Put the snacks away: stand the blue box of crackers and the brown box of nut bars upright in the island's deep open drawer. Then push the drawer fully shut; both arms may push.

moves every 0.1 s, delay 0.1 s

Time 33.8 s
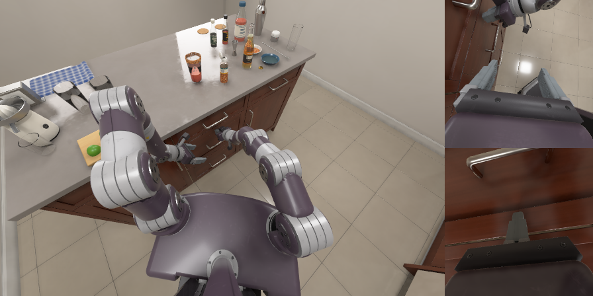C559 R491706408450558564421500438000e532619329 L471673348553574541562500421086e443562314

R499500500
hold
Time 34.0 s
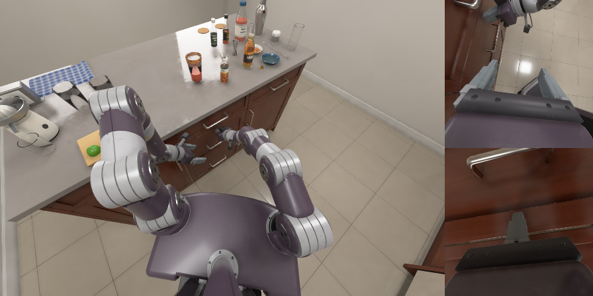C559 R492706407450558564421500438000e533618328 L471673347553574541562499421086e444562313

R498499501
hold
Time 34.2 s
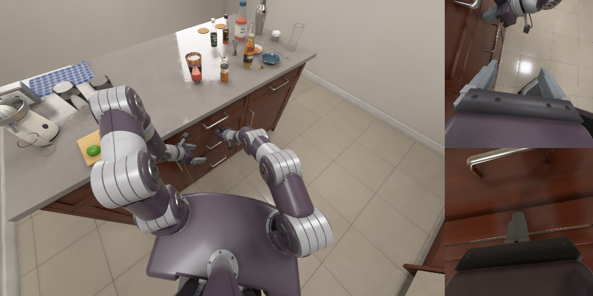C559 R492706407450558564421500438000e532618328 L471673347553574541562500421086e444562313

R498499500
R501498496501500501500
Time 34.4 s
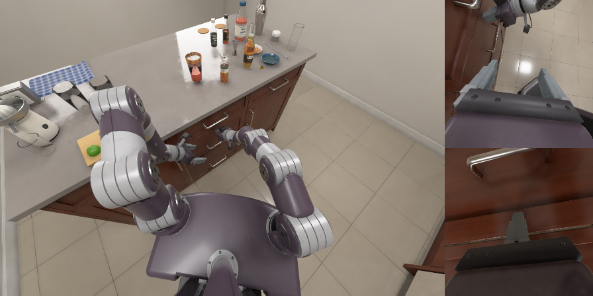C559 R492706407450558564421500438000e532618328 L471673347553574541562499421086e444562313

R506496491501500501540
R516493479500500500540
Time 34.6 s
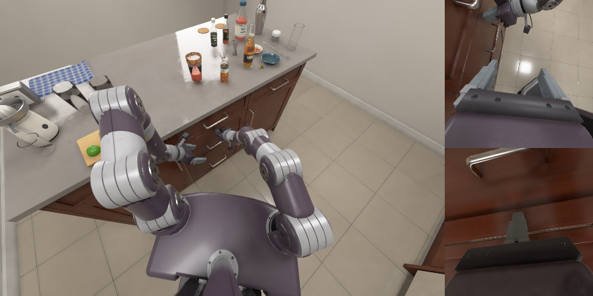C559 R493706406450558564421500438003e533618327 L472673347553574541562499421086e444562312

R524490469500500500540
R529488464500500500540
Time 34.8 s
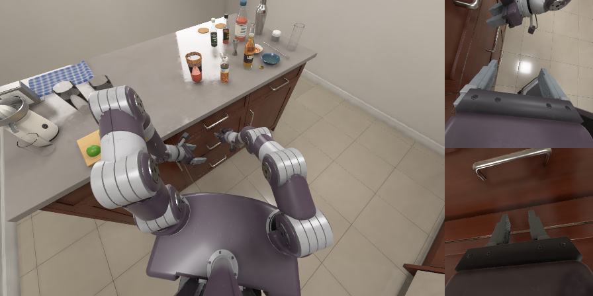C559 R497704401450558565421500439054e534614326 L472673347554574541562499421086e444562312

R529489463500499500536
R523491470
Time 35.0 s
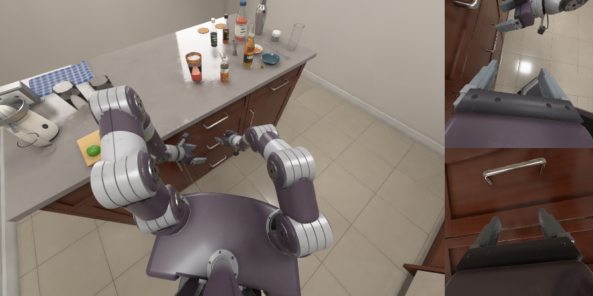C559 R503701394450557565421500439093e537608325 L471673347554574541561499421086e444562313

R516494479
R508497489
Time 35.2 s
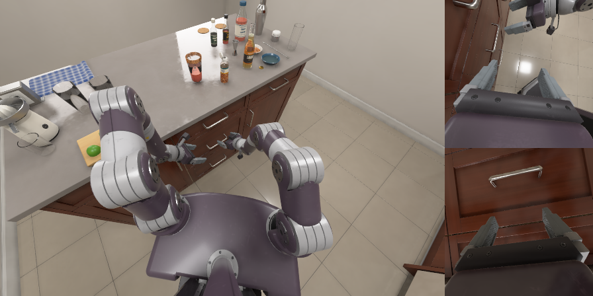C559 R507700388450557565421500438094e540603324 L471673347554574541561499421086e444562313

R503498495
R501499498
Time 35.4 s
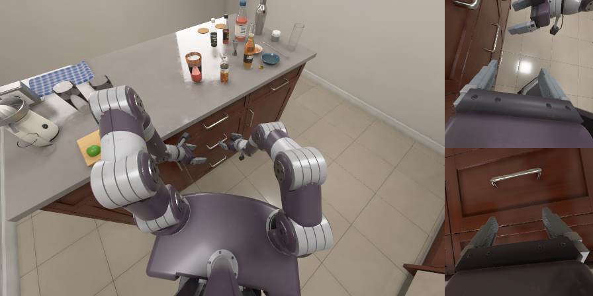C559 R508700386449557564421500438094e541602323 L471673347553574541562499421086e444562313

R501499499
hold
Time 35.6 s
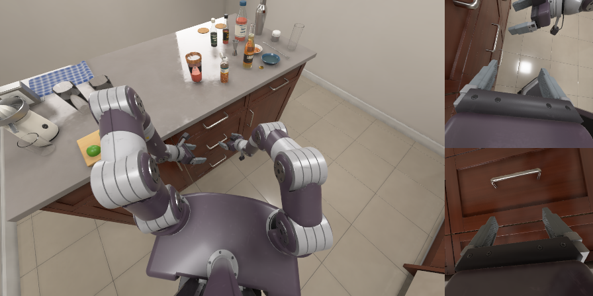C559 R508699386449557564422500438094e541602323 L471673347553574541562499421086e444562313

hold
hold
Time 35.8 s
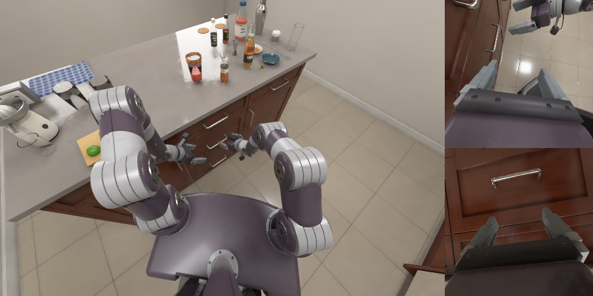C559 R508699386449557564422500438094e542602323 L471673347553574541562499421086e444562313

hold
hold
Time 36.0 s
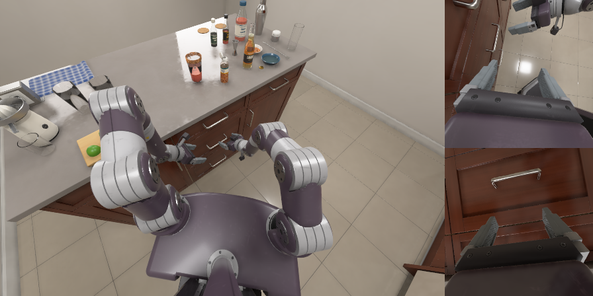C559 R508699386449557564422500438094e542602323 L471673347553574541562499421086e444562313

hold
hold
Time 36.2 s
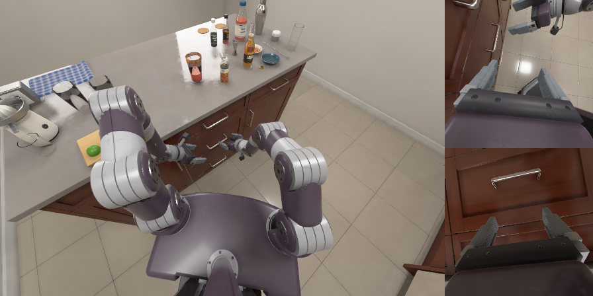C559 R508699386449557564422500438094e542602323 L471673347553574541562499421086e444562313

hold
hold
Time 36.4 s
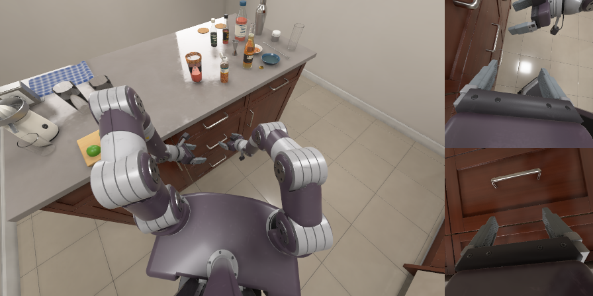C559 R508699386449557564422500438094e542602323 L471673347553574541562499421086e444562313

hold
hold
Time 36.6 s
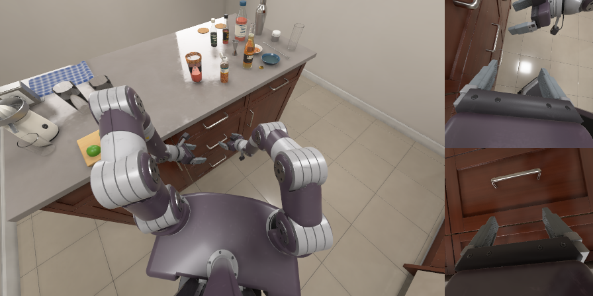C559 R508699386449557564422500438094e542602323 L471673347553574541562499421086e444562313

hold
hold
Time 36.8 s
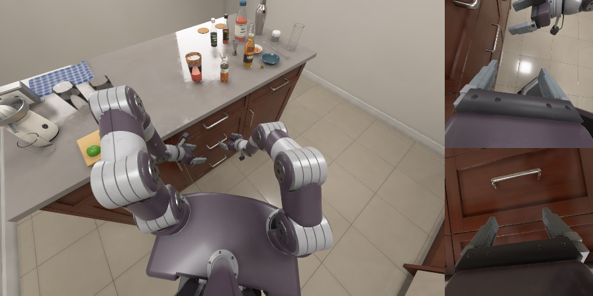C559 R508699386449557564421500438094e542602323 L471673347553574541562499421086e444562313

done
